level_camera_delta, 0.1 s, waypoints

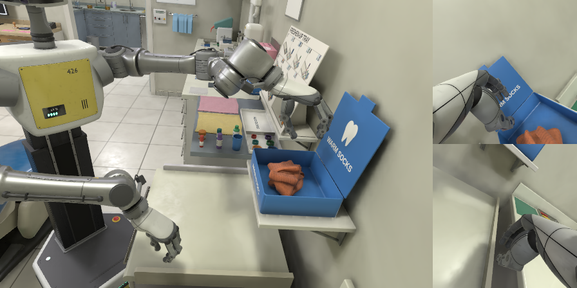R -98 646 476, 1 100 0, 95 -1 -32, 22, tips 15 32 134, 25 70 136, 7 70 135, -11 70 131. L 248 302 574, 34 94 -9, -89 35 30, 45, tips 13 -19 134, 25 -81 135, 6 -81 136, -11 -81 131. Base. Camera 1562, 4 52 85, 100 -8 0

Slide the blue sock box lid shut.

R500500501500500499501t500499500i500501500m500500500 L514467499497490485483t501491500i500511500m500511500r500511500
